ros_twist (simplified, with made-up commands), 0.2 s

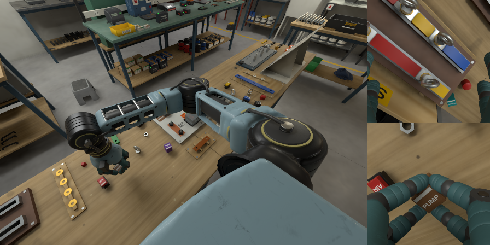R 407 -21 961, 0 0 -100, -48 -88 0, 0, tips 19 -6 129, 19 7 130, -19 9 130, -19 -9 130. L 336 399 1083, 0 0 -100, 68 -73 0, 112, tips 19 66 131, 19 -66 131, -19 -66 131, -19 66 131. Base. Head -45 51. Camera 107 -52 1447, 45 -45 -78, -70 -71 0

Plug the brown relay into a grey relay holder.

right_twist: {linear: {x: 0.034, y: -0.088, z: 0.125}, angular: {x: 0.01, y: -0.01, z: -0.92}}
right_gripper: {position: 0.000}
right_thumb: {thumb_x: 0.000, thumb_y: -0.017, thumb_z: 0.018}
right_index: {index_x: 0.000, index_y: 0.024, index_z: 0.024}
right_middle: {middle_x: 0.000, middle_y: 0.025, middle_z: 0.021}
right_ring: {ring_x: 0.000, ring_y: -0.025, ring_z: 0.021}
left_twist: {linear: {x: 0.000, y: 0.000, z: 0.000}, angular: {x: 0.00, y: 0.00, z: 0.00}}
left_gripper: {position: 0.112}
left_thumb: {thumb_x: 0.000, thumb_y: 0.000, thumb_z: 0.000}
left_index: {index_x: 0.000, index_y: 0.000, index_z: 0.000}
left_middle: {middle_x: 0.000, middle_y: 0.000, middle_z: 0.000}
left_ring: {ring_x: 0.000, ring_y: 0.000, ring_z: 0.000}
cmd_vel: {linear: {x: 0.000, y: 0.000}, angular: {z: 0.00}}
head: {pan: 0.00, tilt: 0.00}
